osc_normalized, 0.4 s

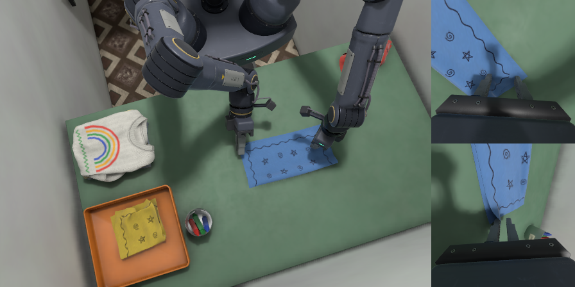R 452 -61 27, 67 -19 -72, 73 -1 69, 14. L 487 189 18, 0 0 -100, -68 74 0, 50. Base. Camera 653 -196 984, -24 7 -97, 29 96 0

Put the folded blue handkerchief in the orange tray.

[-0.042, -0.115, 0.182, 0.142, 0.201, -0.189, 0.75, -0.037, 0.054, 0.221, 0.000, 0.003, 0.171, 0.09, 0.000, 0.000, 0.000]
